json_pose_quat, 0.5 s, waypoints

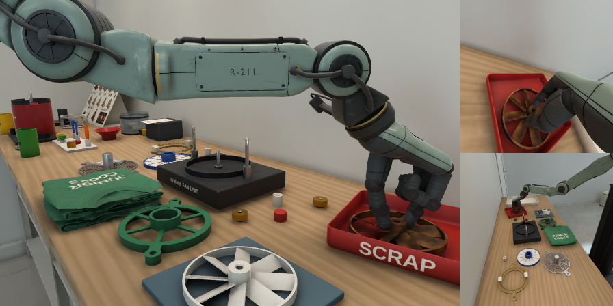R 618 -575 42, 2 0 -100, 69 -72 1, 11, tips 20 34 149, 21 75 151, 8 54 76, -13 51 67. Base. Camera 81 -676 269, 75 62 -24, 63 -77 -2
{"arm": {"position": [0.618, -0.575, 0.042], "rotation": [0.003, 0.928, 0.373, 0.012], "gripper": 0.011, "thumb": [0.020, 0.034, 0.149], "index": [0.021, 0.075, 0.151], "middle": [0.008, 0.054, 0.076], "ring": [-0.013, 0.051, 0.067]}, "base": [0.000, 0.000, 0.000]}

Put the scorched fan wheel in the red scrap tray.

{"arm": {"position": [0.618, -0.574, 0.035], "rotation": [0.005, 0.928, 0.373, 0.013], "gripper": 0.000, "thumb": [0.020, 0.039, 0.148], "index": [0.022, 0.069, 0.150]}}
